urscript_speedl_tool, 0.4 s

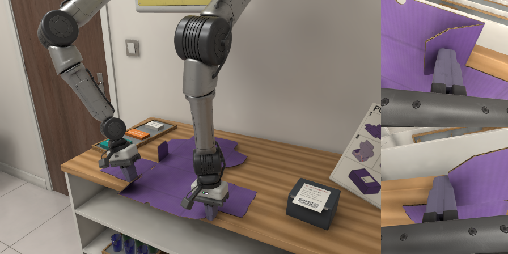R 58 568 700, 10 99 -5, -87 11 48, 0. L -203 527 842, 30 94 -16, -83 34 45, 0. Base. Camera 581, 0 38 92, 100 1 0

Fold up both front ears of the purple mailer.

speedl(in_tool([0.000, 0.006, -0.013, 0.00, 0.00, 0.00]), a=5) # right
rq_move(254) # right
speedl(in_tool([-0.001, -0.019, 0.084, -0.44, 0.00, 0.00]), a=5) # left
rq_move(255) # left
set_base([0.000, 0.000, 0.000])
